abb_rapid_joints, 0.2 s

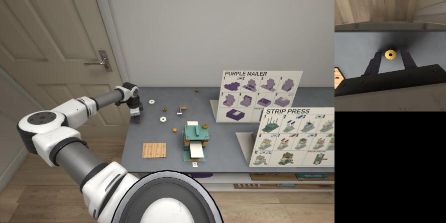R joints -64 94 111 93 88 68 -131, 740 181 17, 0 0 -100, 97 22 0, 50. Torso joints 682. Base. Head 0 50. Camera 247 0 669, 64 0 -77, 0 -100 0
MoveAbsJ [-63.9,93.5,111.5,93.5,87.8,68.5,-131.4], vmax, fine, tool0;
g_MoveTo 49.7;
Set_torso [682.2];
Set_base [0.0,0.0,0.0];
Set_head [0.1,50.1];

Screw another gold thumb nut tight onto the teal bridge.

g_MoveTo 9.7;
Set_base [0.1,0.2,0.0];
